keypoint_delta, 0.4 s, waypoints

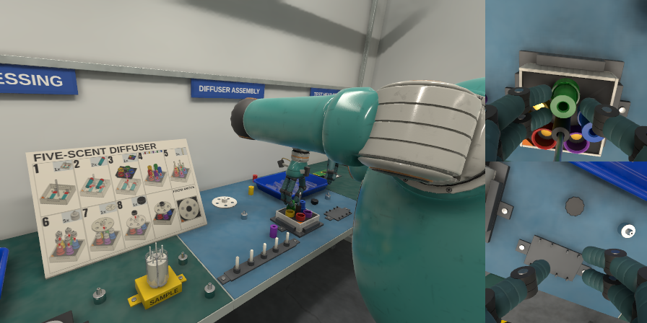R 352 306 864, 0 100 0, 42 0 91, 28, tips 0 -23 145, 12 22 146, -12 22 147. L 194 362 768, -5 100 -4, 75 6 66, 25, tips 0 21 146, 12 -21 147, -12 -20 146. Base. Camera 436, 1 28 96, 100 -5 0

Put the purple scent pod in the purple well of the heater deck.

R499499500t500500500i500499500m500501500 L499475501505500501499500495t500502500i500498500m500497500 B500500500
